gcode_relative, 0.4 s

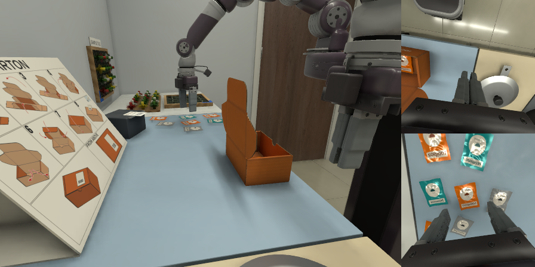R 538 -321 71, 1 1 -100, -33 94 1, 78. L 381 295 121, 7 0 -100, 2 100 1, 6. Base. Camera 629 530 258, -16 -93 -34, -99 17 -2

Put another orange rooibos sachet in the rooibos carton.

T1 G91 G1 X-1.7 Y-0.9 Z-12.7
T2 G91 G1 X0.0 Y0.0 Z0.0 A0.0 B0.0 C0.0 S8.0
